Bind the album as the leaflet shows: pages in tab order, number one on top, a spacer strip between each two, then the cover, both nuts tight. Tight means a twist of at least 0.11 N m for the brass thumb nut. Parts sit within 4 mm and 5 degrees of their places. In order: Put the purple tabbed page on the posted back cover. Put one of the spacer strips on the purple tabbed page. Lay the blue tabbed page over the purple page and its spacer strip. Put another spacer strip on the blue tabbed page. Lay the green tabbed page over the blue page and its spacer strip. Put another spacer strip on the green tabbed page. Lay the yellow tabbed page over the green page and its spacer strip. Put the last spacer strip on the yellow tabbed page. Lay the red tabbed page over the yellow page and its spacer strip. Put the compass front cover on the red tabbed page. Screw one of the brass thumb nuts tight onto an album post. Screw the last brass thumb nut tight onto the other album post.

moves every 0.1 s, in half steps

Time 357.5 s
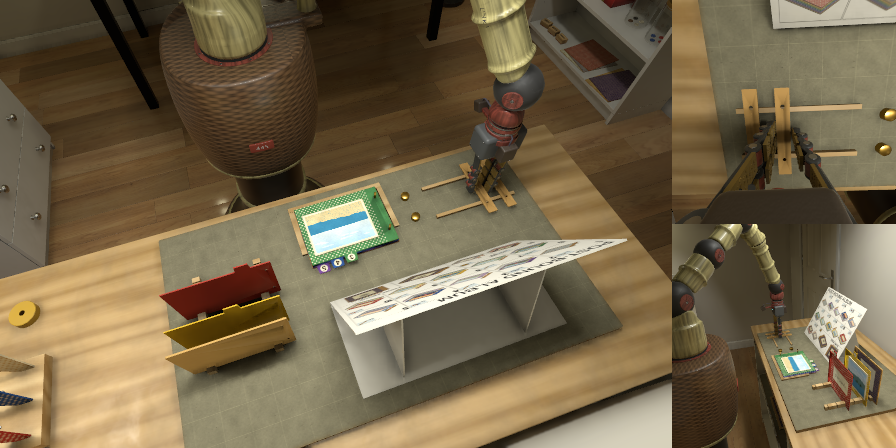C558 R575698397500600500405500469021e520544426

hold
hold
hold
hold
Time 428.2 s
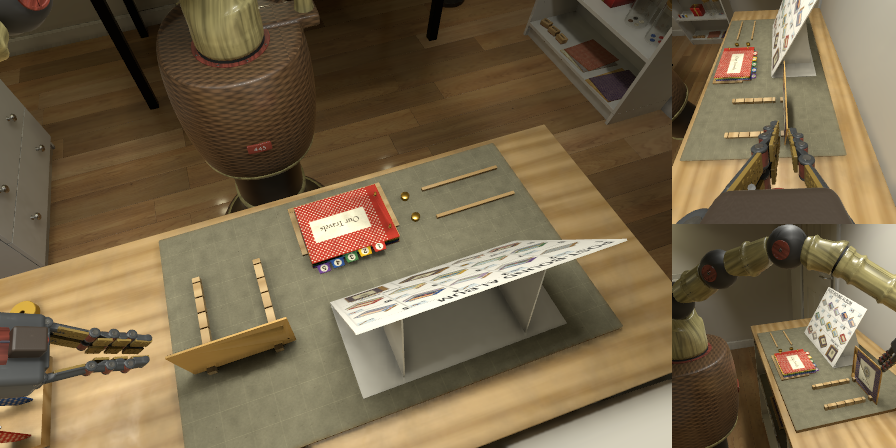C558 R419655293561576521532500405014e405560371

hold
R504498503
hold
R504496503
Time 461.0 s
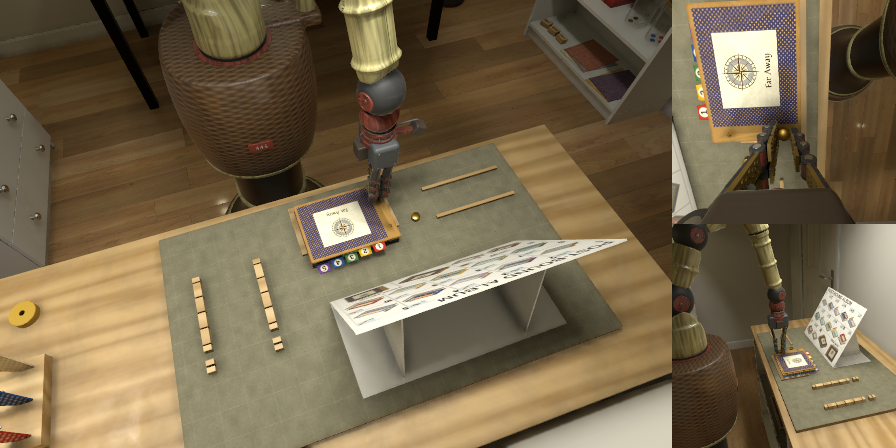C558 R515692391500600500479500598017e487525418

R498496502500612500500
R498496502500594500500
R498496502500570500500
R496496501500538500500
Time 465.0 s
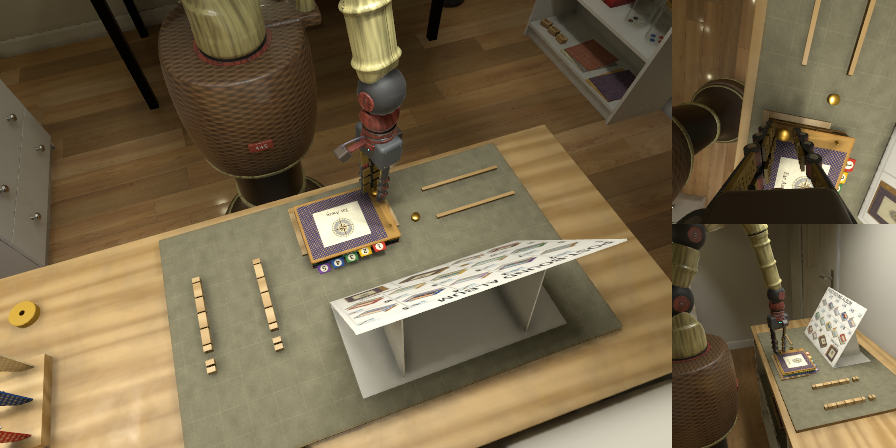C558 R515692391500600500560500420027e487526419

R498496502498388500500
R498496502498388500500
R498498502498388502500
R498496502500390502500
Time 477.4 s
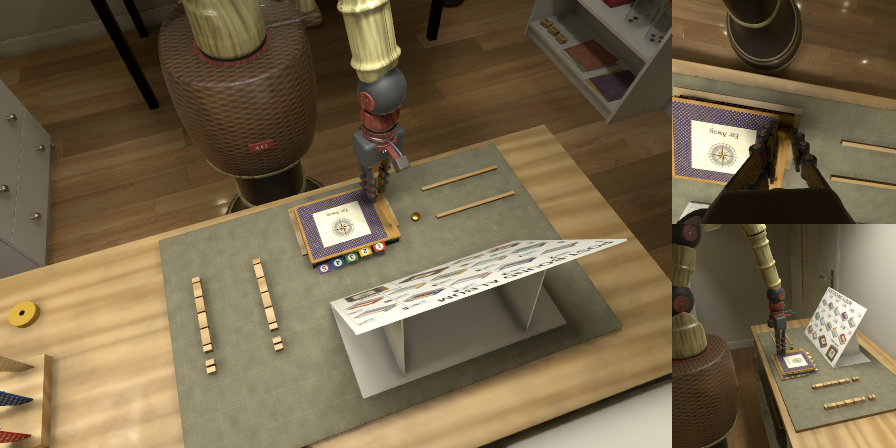C558 R515692391500600500586500550017e485527421

R498498500500522500500
R498498500500546498500
R498498500500576498500
R498498500500598498500
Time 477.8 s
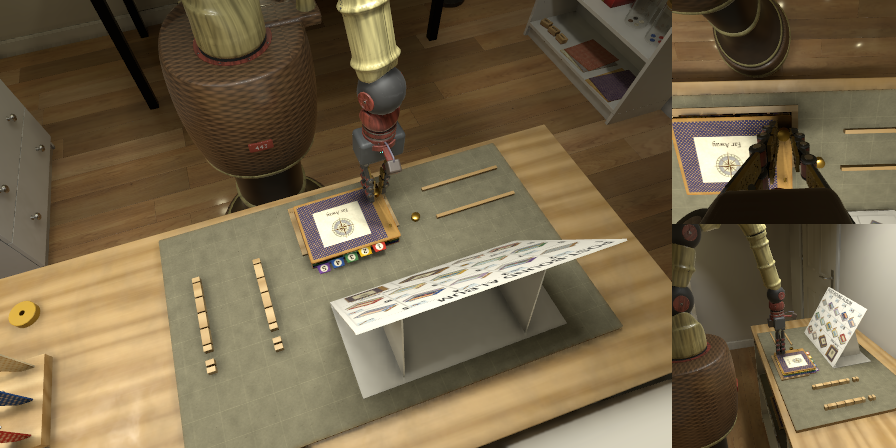C558 R515692391500600500597500525017e485527421

R498498502500610500500
R498498502500612498500
R496498501500612498500
R496498501500612498500
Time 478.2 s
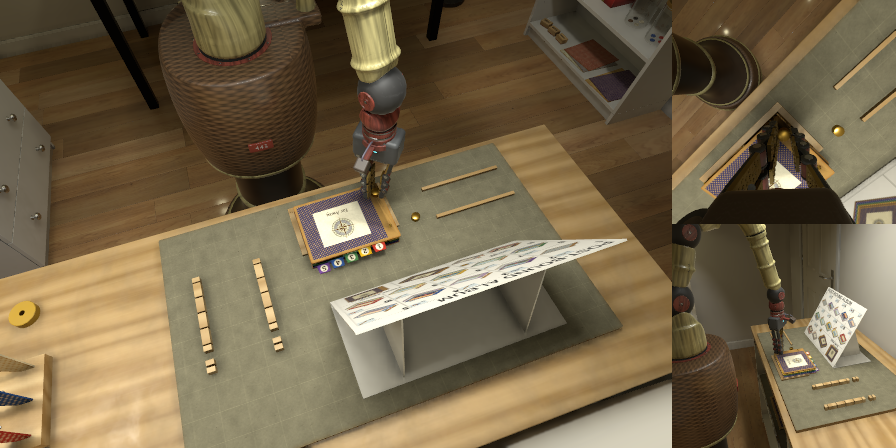C558 R515692391500600499587500451017e485527421

R496498501500612498500
R496498501500612498500
R496498501502612498500
R498498502502612498500
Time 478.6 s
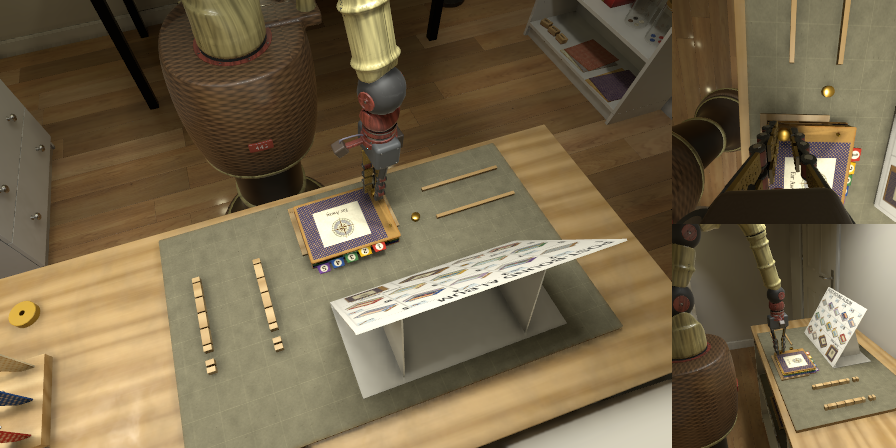C558 R515692391500600500529499404017e485527421

R498498502500612500500
R498498502500610500500
R498498502500612498500
R498498502500612498500
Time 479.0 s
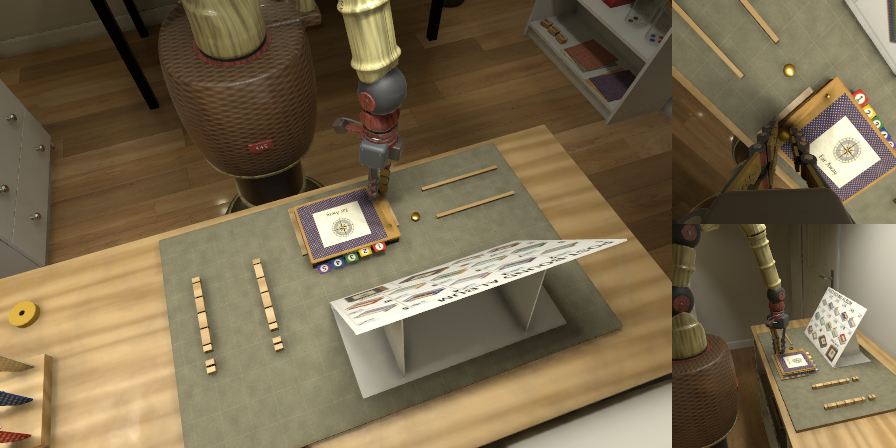C558 R515692391500600499454499411017e485527421

R498498502502612498500
R498498502502610498500
R498498502500612498500
R498498502500612498500
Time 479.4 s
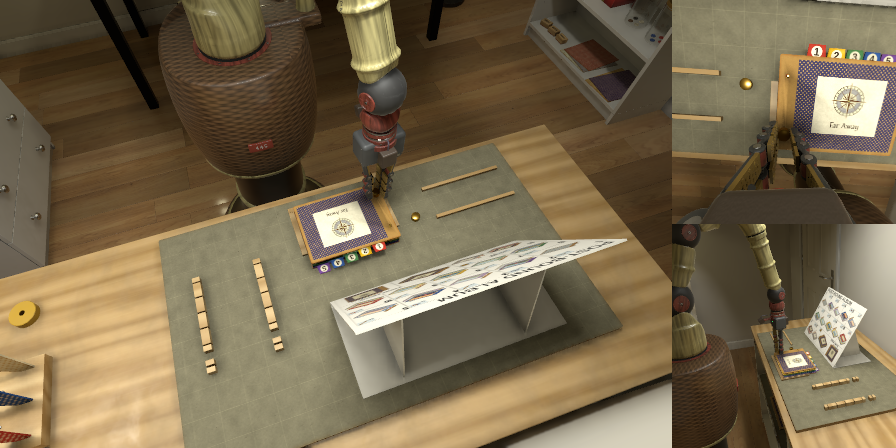C558 R515692391500600500405499468017e485527421

R498498502500612498500
R498498502500612498500
R498498502500612498500
R498498502500612498500
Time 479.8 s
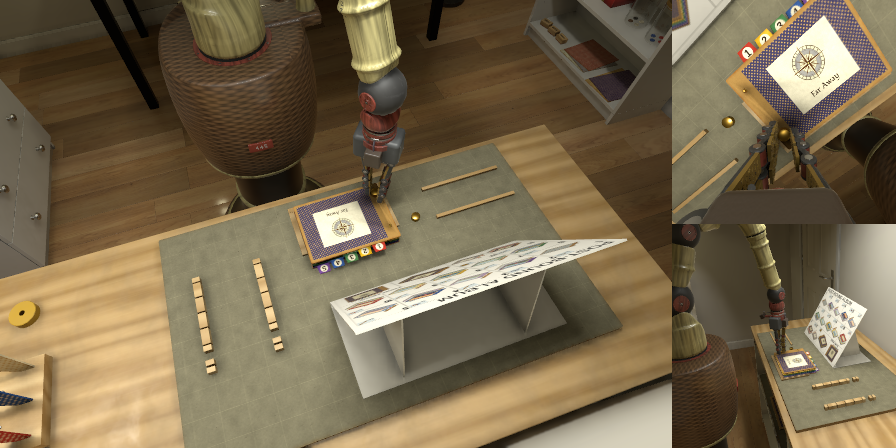C558 R515692391499600500410499543017e485527421

R498498502500610498500
R498498502500610498500
R498498502500612498500
R498498502498612498500
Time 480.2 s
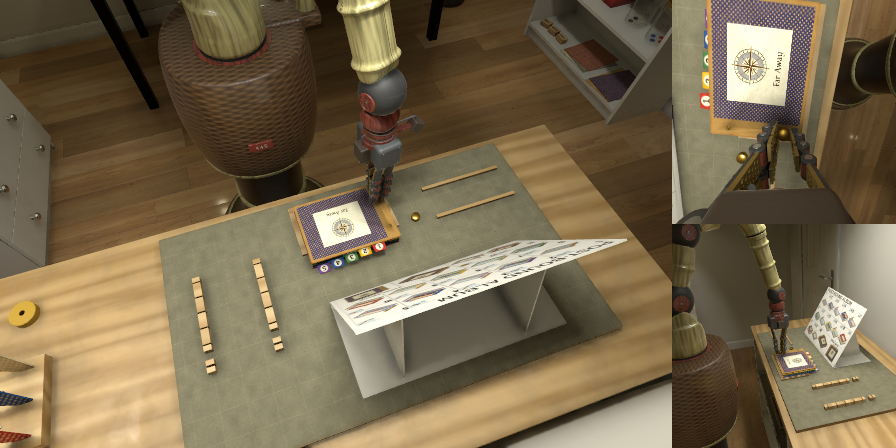C558 R515692391500600500464500593017e485527421

R498498502498612498500
R498498502500608498500
R498498502500590498500
R498496502500566500500
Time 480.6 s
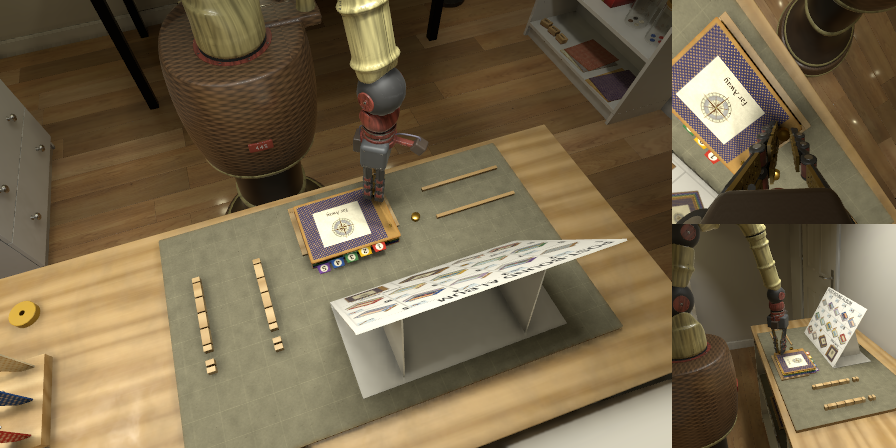C558 R515692391500600500535500594017e484527421

R498496502500538500500
hold
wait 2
R498496502500500500510
hold
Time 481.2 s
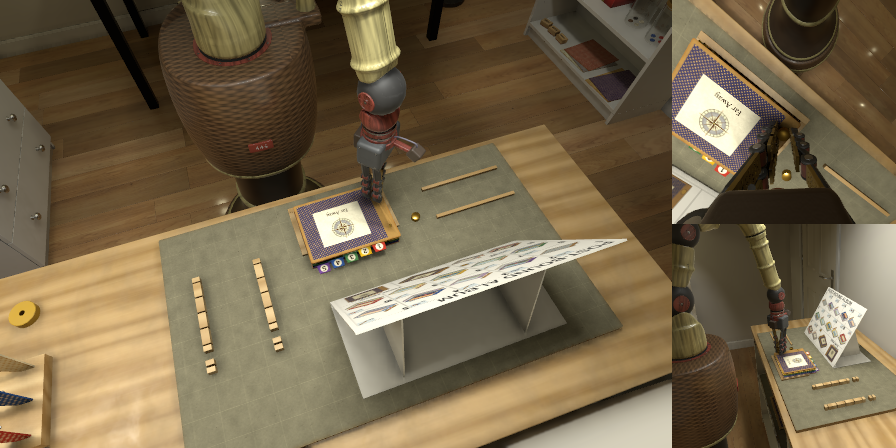C558 R515692391500600500550500587017e484527421

hold
hold
hold
R498498500
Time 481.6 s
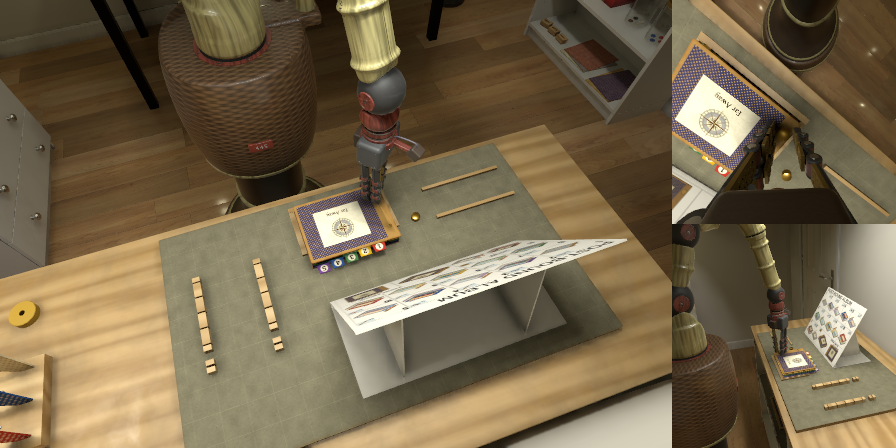C558 R515692391500600500550500586027e484527421

R498498500500488500500
R498498500500468500500
R498496502500440500500
R498496502500414500500
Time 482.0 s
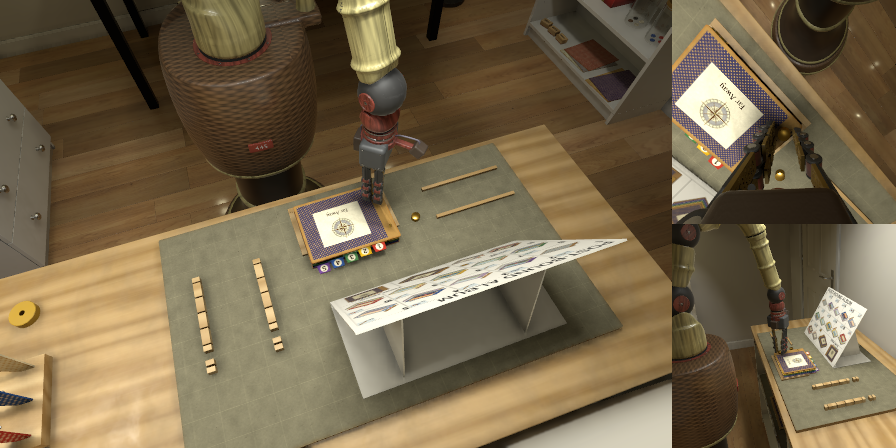C558 R515692391500600500531500595027e485528421

R498496502498396500500
R498496502498390500500
R498496502500388500500
R498498502500388500500
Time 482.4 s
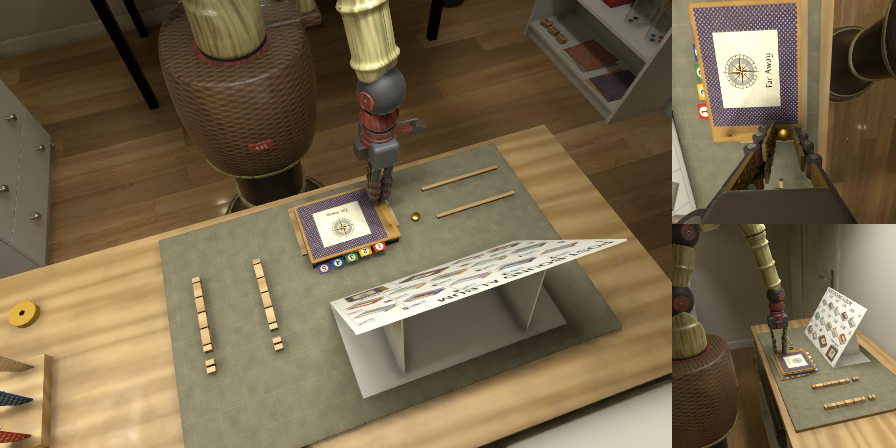C558 R515692391500600500460500591027e484527421

R498498500500388500500
R498498502498388502500
R498496500498388502500
R498496502500388500500
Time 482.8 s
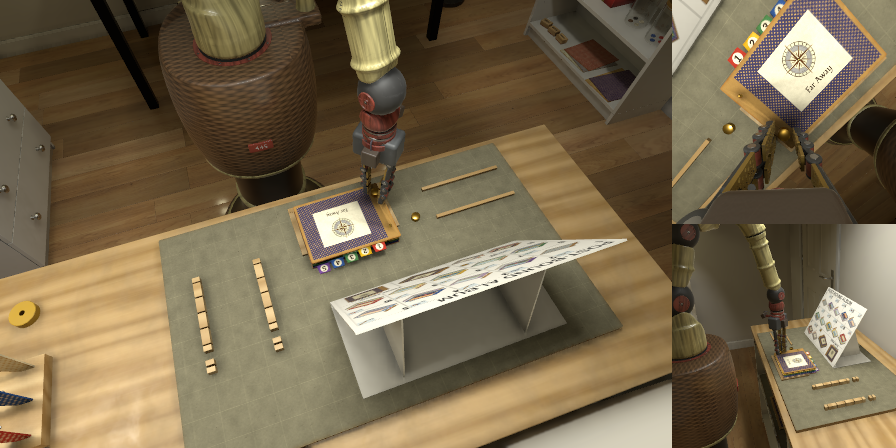C558 R515692391500600499407500537027e484528422

R498496502500388500500
R498498502500390500500
R498498502498390502500
R498496502498388502500
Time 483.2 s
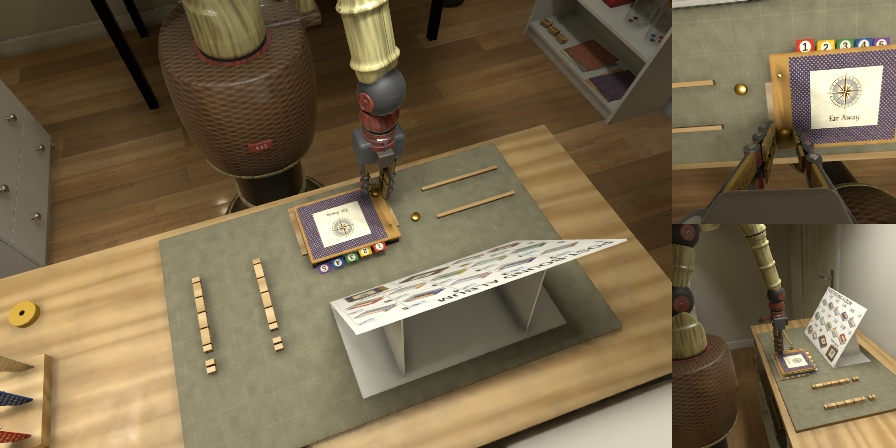C558 R515692391500600500407500463027e484528421

R498496502500388500500
R498496500500388500500
R498498500500388500500
R498496502498388500500
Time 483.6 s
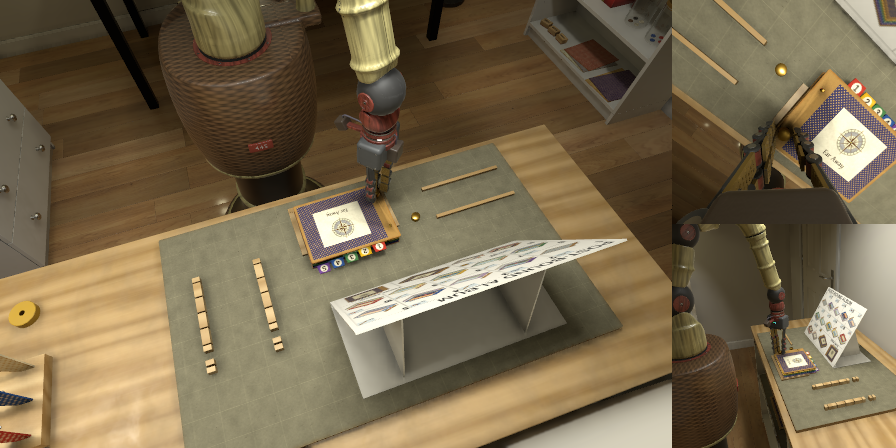C558 R515692391500600500460500409027e484528421

R498496502498390500500
R498496502498390502500
R498498502500388502500
R498498502500388502500
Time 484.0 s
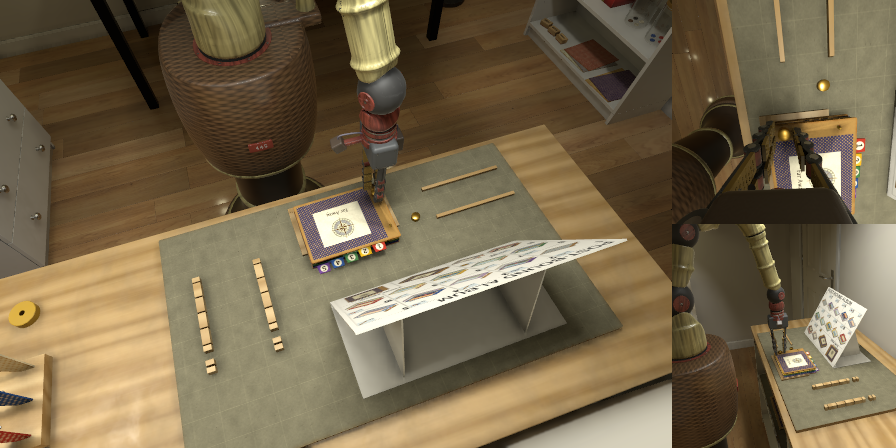C558 R515692391500600500534500406027e484528422

R498498502500388500500
R498496502498388500500
R498496502498388500500
R498496502500390500500
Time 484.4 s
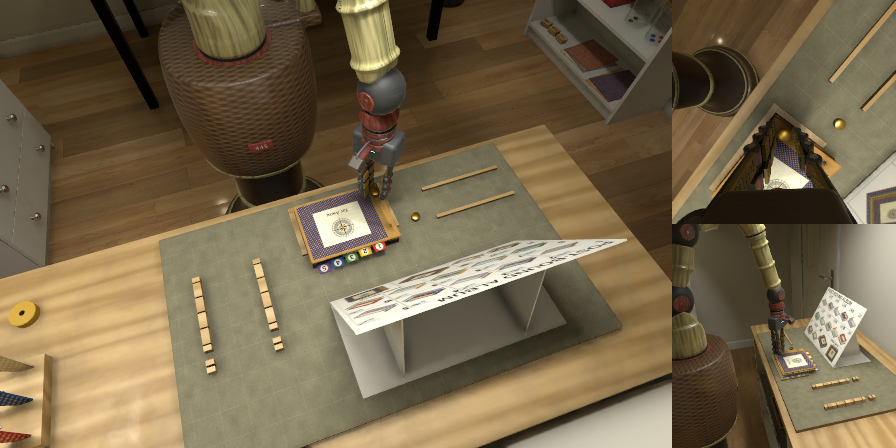C558 R515692391500600499590500457027e484528422

R498498500500390500500
R498498500500388500500
R498496502498400500500
R498496502498420500500
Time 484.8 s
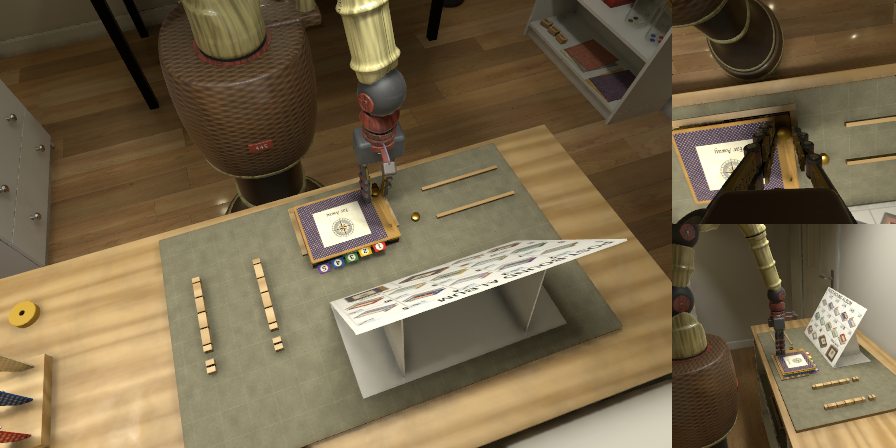C558 R515692391500600500596500529027e484528422

R498496502498448500500
R498498502500476500500
R498498502500494500500
hold
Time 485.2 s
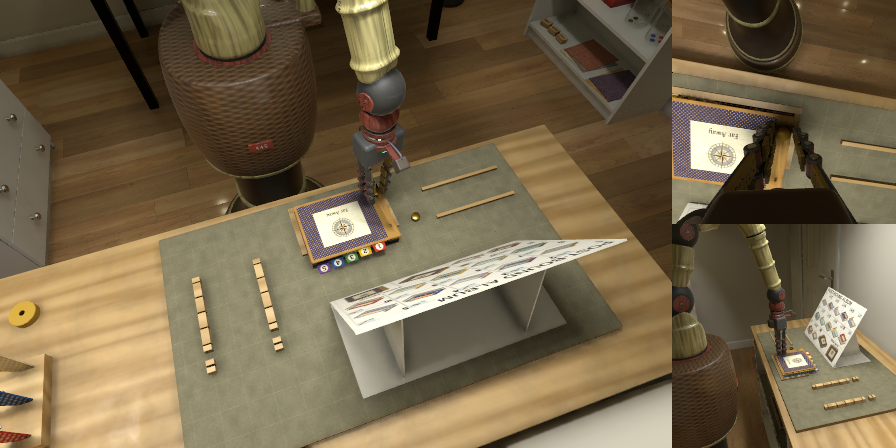C558 R515692391500600500586500550027e484528422

R498496502500500500472
hold
hold
hold
hold
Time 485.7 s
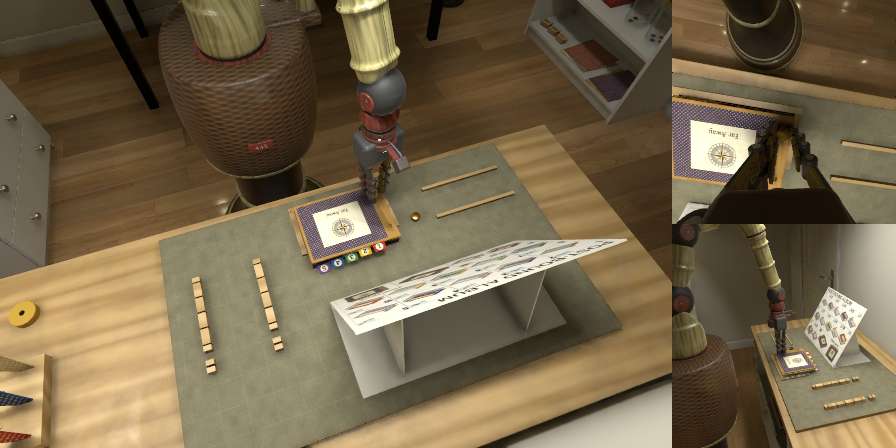C558 R515692391500600500586500550018e484528422

hold
hold
hold
hold
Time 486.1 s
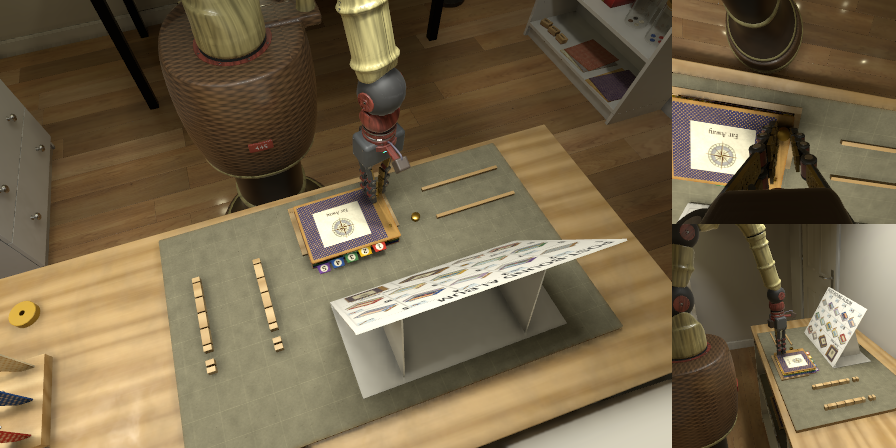C558 R515692391500600500586500550017e484528422

hold
R498496502500522500500
R498496502500546500500
R498496502500576500500
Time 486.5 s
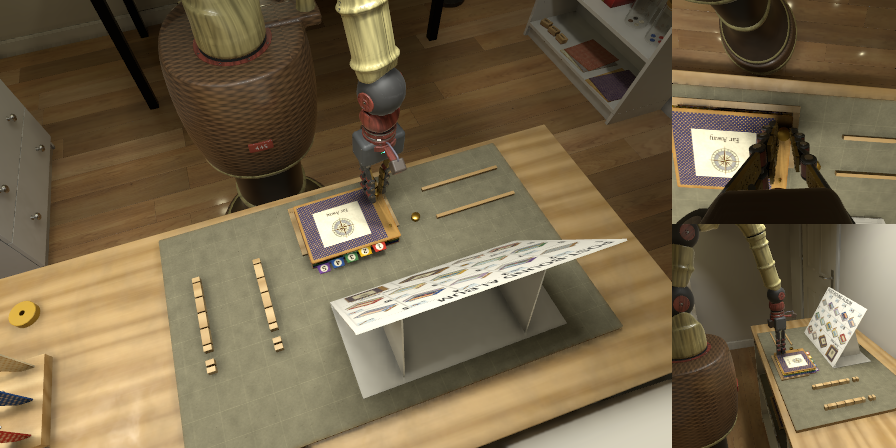C558 R515692391500600500593500537017e484528422

R498496502500596500500
R496496501500610500500
R496496501500612498500
R498496502500612498500
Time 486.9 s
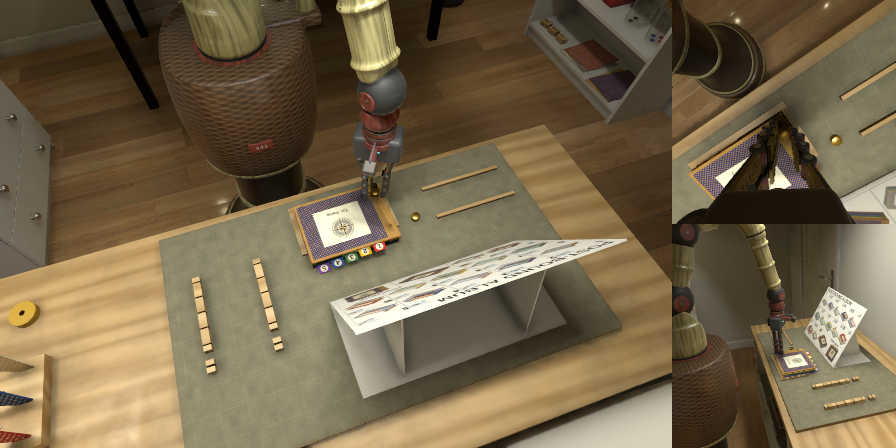C558 R515692391500600499595500468017e484528422

R498496502500608498500
R498496502502584500500
R498496502502556500500
R498496502500540500500
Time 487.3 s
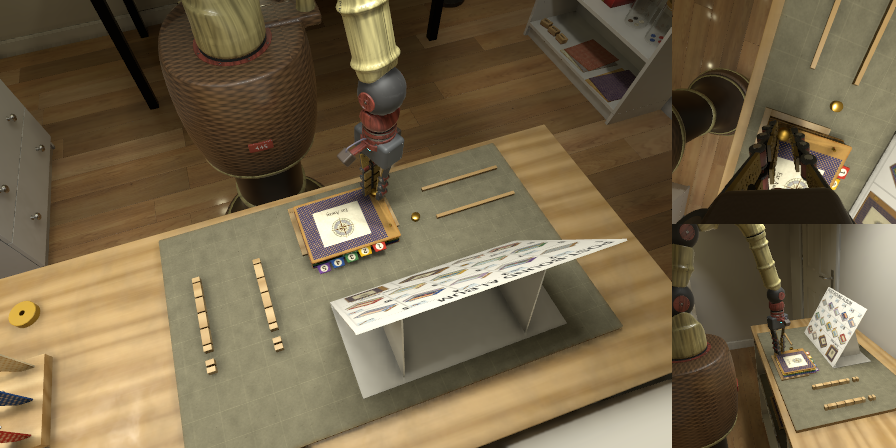C558 R515692391500600499561500421017e484528422

R498498502500538500500
R498496502500538498500
R498496502500542498500
R498496502502566498500
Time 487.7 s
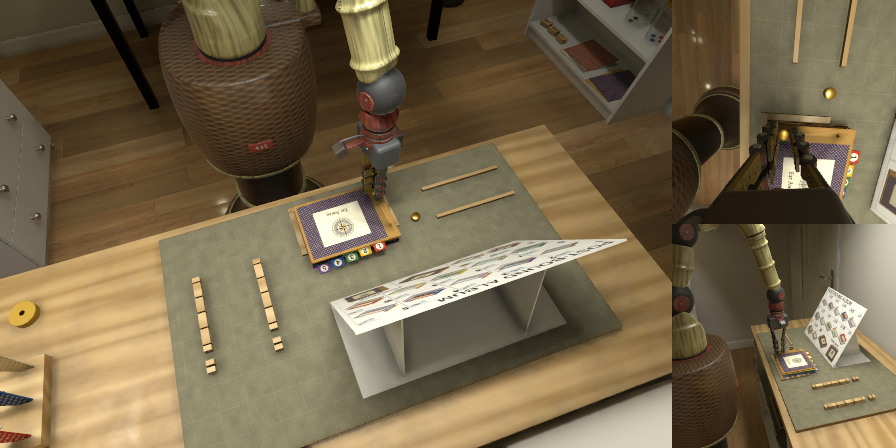C558 R515692391500600499538499407017e484528422

R498496502502586500500
R498496502502578500500
R498496502500556500500
R498496502500542498500
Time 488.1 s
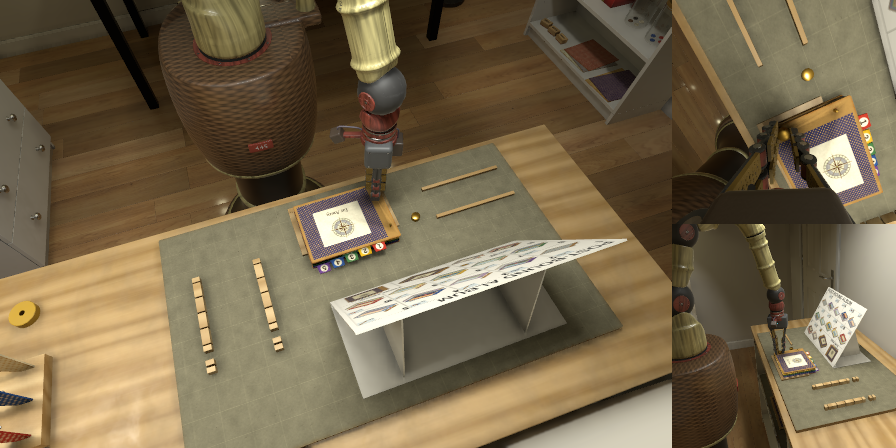C558 R515692391500600499489499401017e484528422

R498496502502538498500
R498496502502538498500
R498496502502538500500
R498496502500536500500
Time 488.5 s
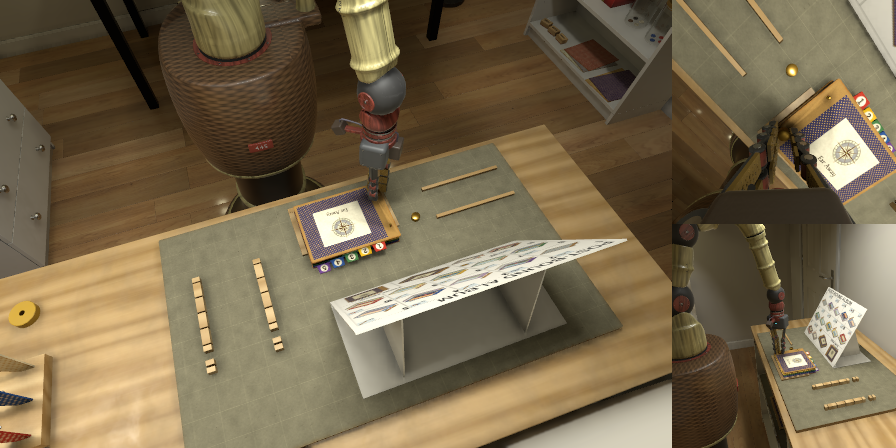C558 R515692391500600499464499407017e484528422

R498496502500536498500
R498496502500538498500
R498496502500538498500
R498496502502536500500
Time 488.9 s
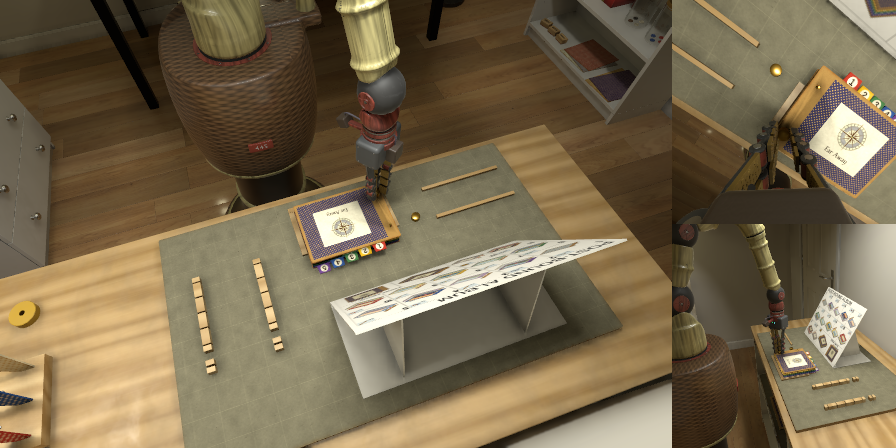C558 R515692391500600499441499419017e484528422

R498496502502536498500
R498496502502538498500
R498496502500538498500
R498496502500538498500
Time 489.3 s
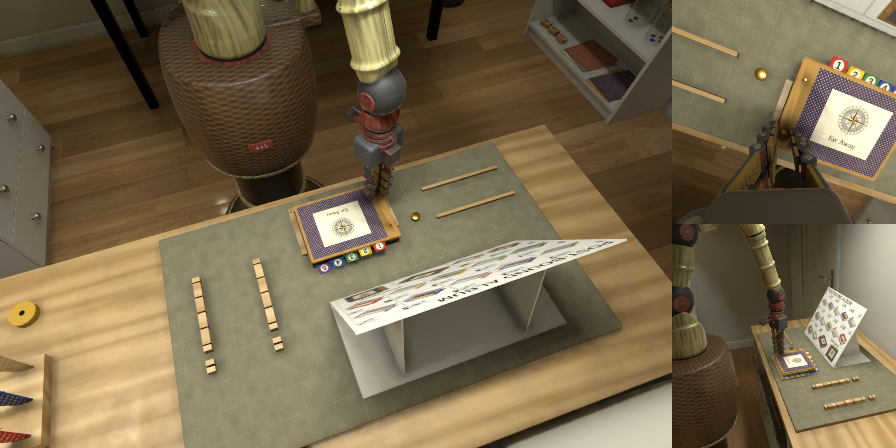C558 R515692391500600499423499437017e484528422

R498496502500538498500
R498496502500538498500
R498496502500536498500
R498496502500490500500
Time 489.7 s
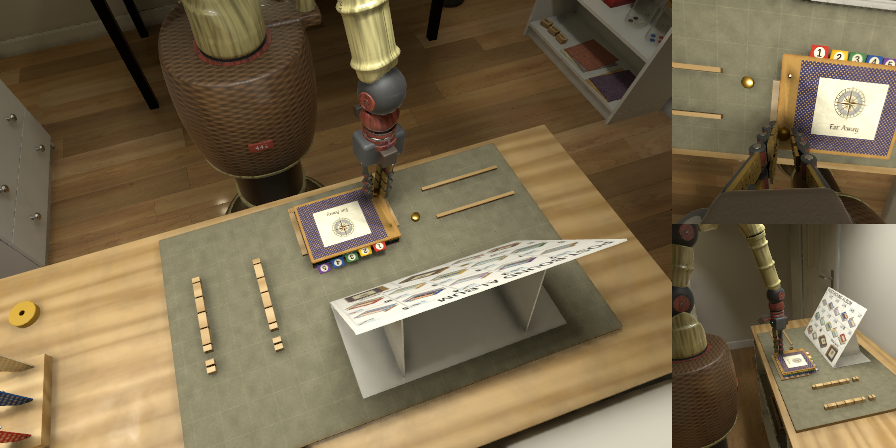C558 R515692391500600499409499458017e484528422

hold
hold
hold
hold
R498496502500514500500
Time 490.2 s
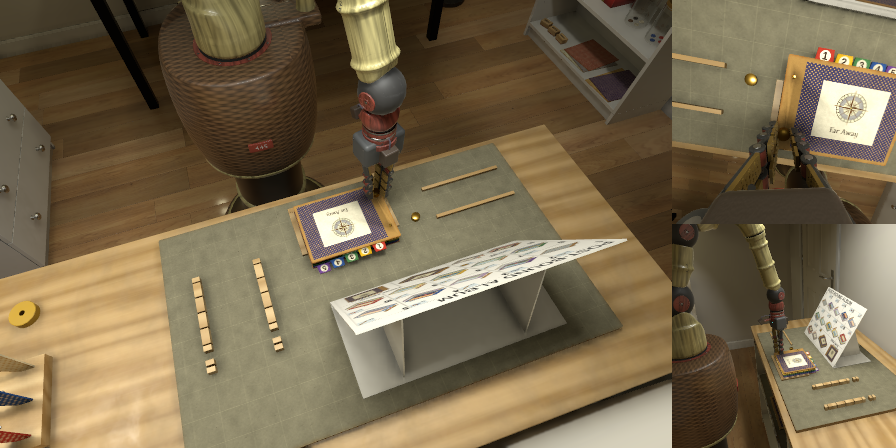C558 R515692391500600499414499449017e484528422

R498496502500530500500
R498496502500552498500
R498496502500566498500
R498496502500576498500
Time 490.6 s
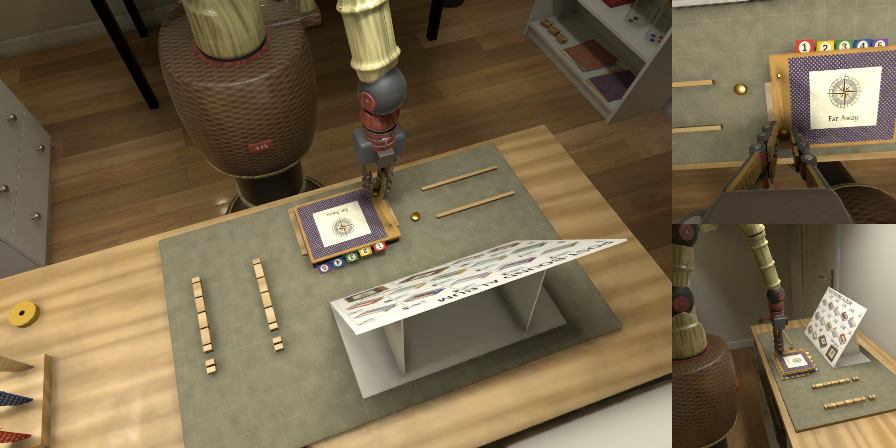C558 R515692391499600499403499478017e484528422

R498496502500574498500
R498496500500562498500
R498496500500546498500
R498496502500526498500
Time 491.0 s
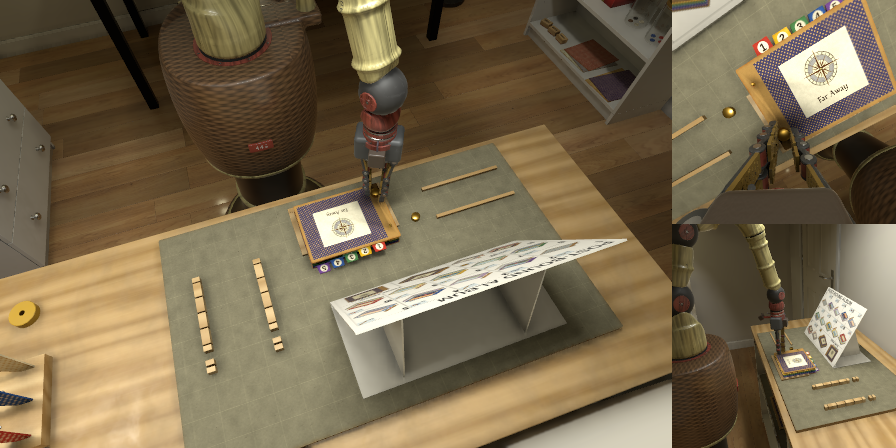C558 R515692391499600499402499520017e484528422

hold
hold
R498496502498502498510
hold
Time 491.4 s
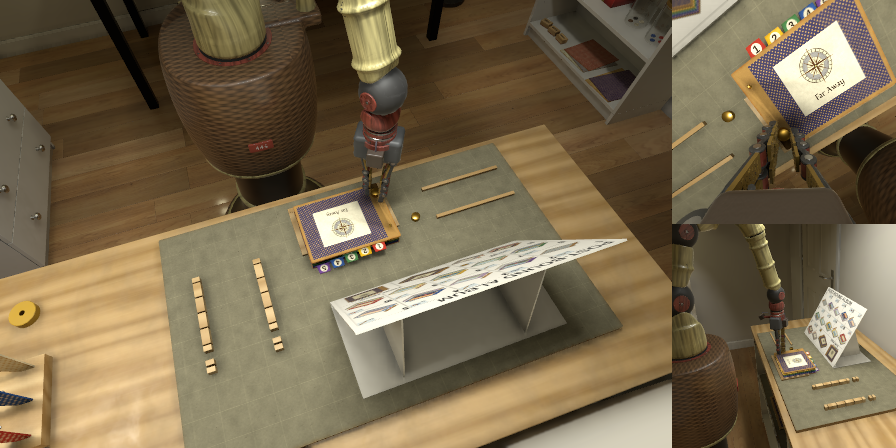C558 R515692391499600499403499524017e484528422

R498496502500500498500
hold
hold
hold
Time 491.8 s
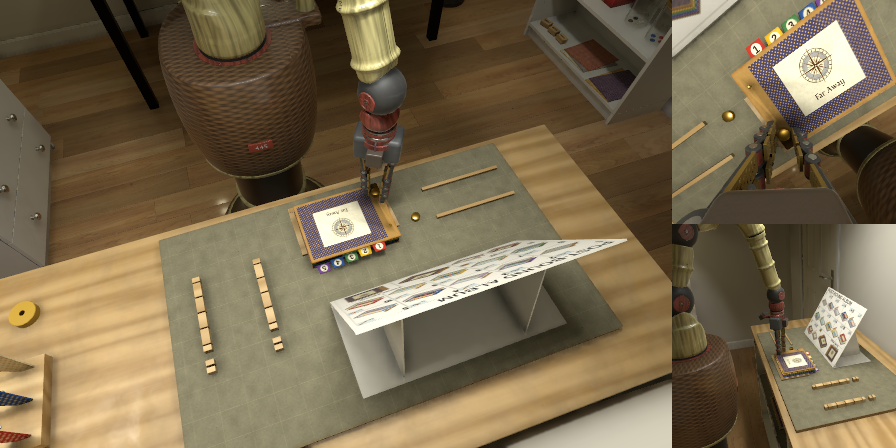C558 R515692391500600499403500524027e484528422

hold
R498494500
R498490500500494500500
R498482502500476500500
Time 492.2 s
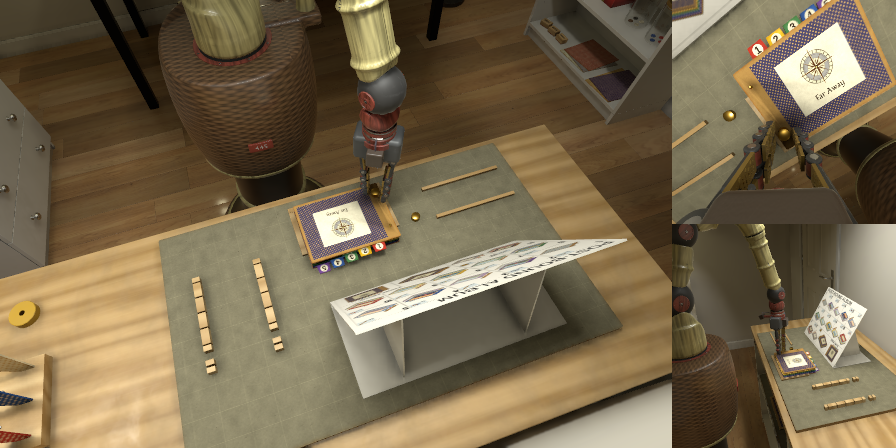C558 R515691391500600500402500522027e483528422

R500478502500454500500
R505478497498430500500
R513484492500412502500
R525490484500400502500
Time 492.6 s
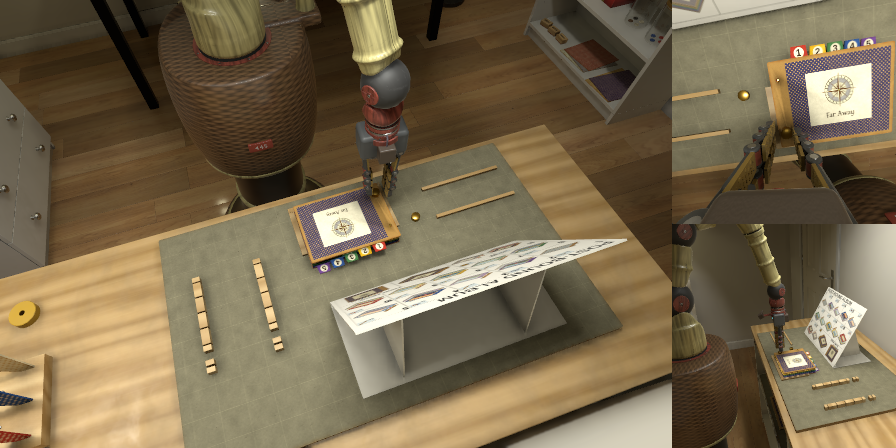C558 R517688390500600499404499472027e483526424

R536494478500398502500
R543496475500396500500
R545496475500396500500
R543496475500396500500
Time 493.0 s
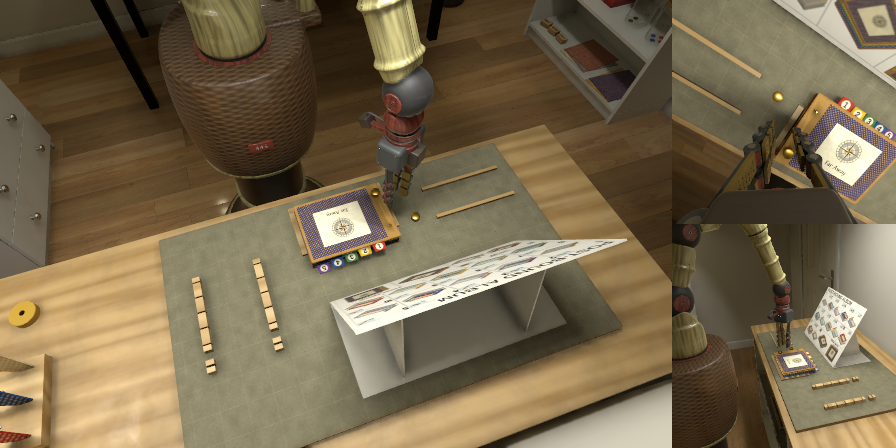C558 R526688385500600500446500416027e486528422

R543496473498398500500
R543498473498398500500
R540500476500402500500
R534500479500418498500
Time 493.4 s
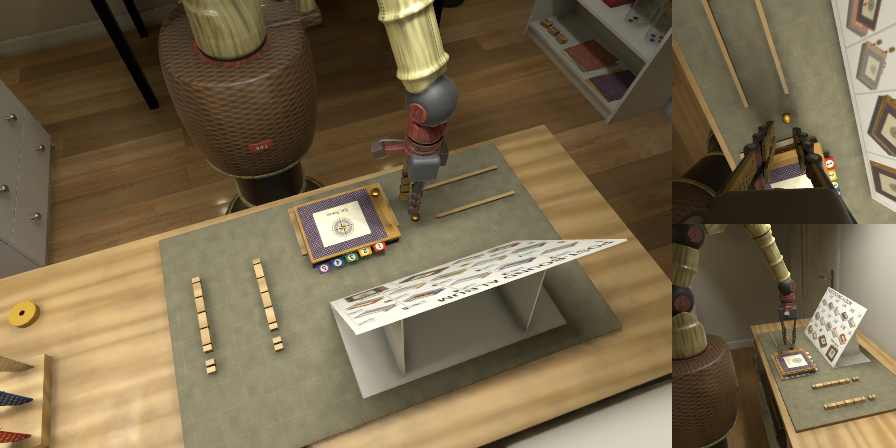C558 R535688380499600500512500401027e491532419

R525502486500440498500
R511502494500468498500
R502500500500488500500
R498496502498498500500
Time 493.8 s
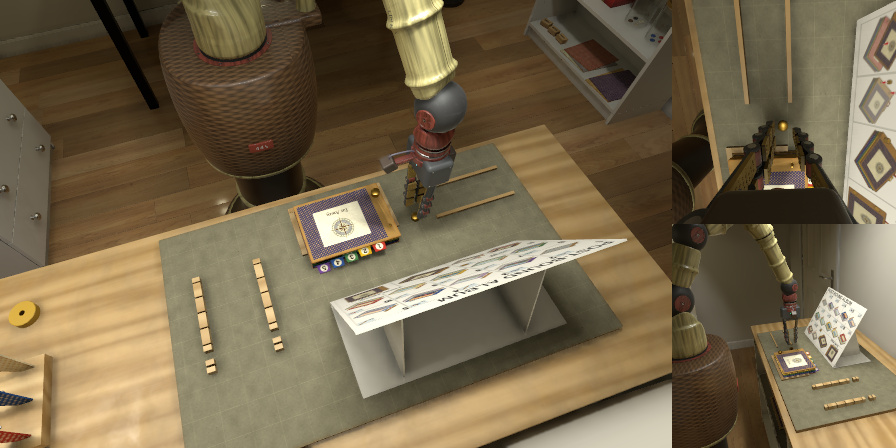C558 R537689378500600500532500405027e492534418

R498496502
hold
hold
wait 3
R498502502
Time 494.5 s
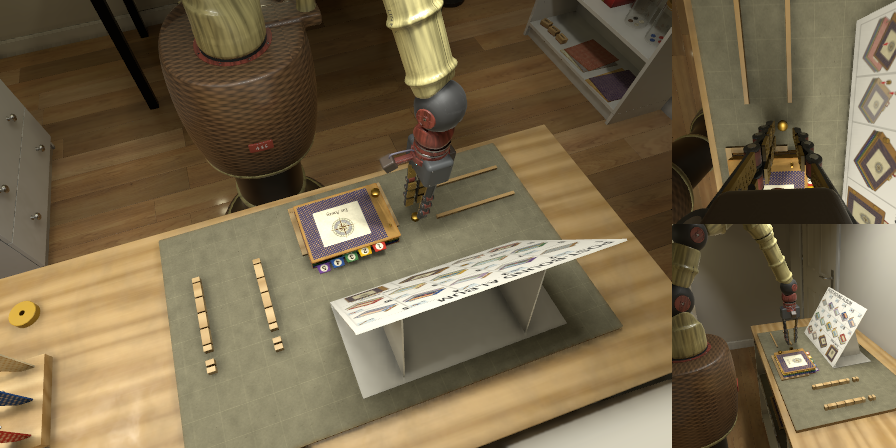C558 R537689378500600500532500405027e492534418

R500510502
R499524504
R501532504
R499536506
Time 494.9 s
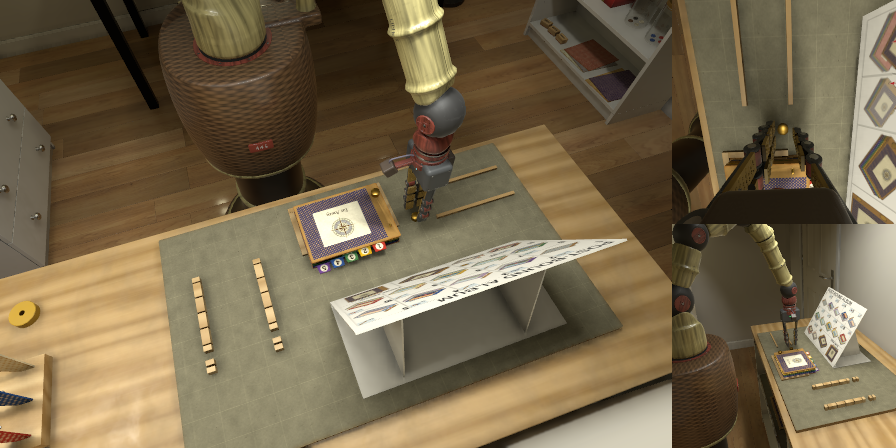C558 R538694378500600500532500405027e495537417

R499528504
R498518502
R498508500
R498502500
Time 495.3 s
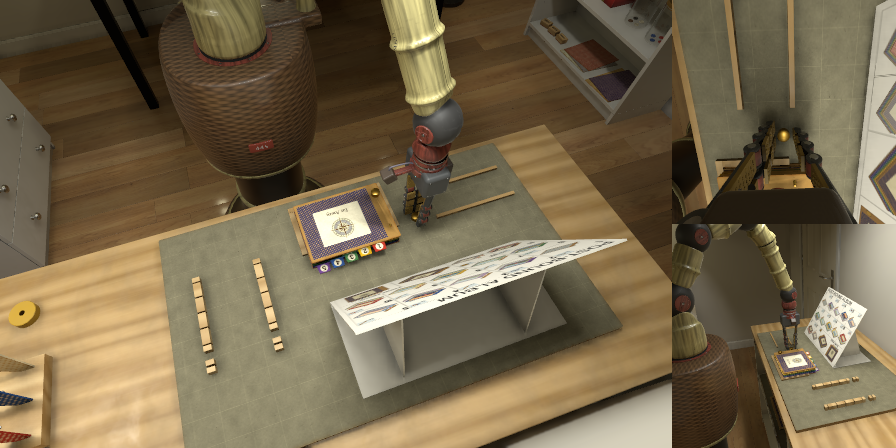C558 R538698379500600500532500405027e496540415

hold
hold
R498496502500500500472
hold
hold
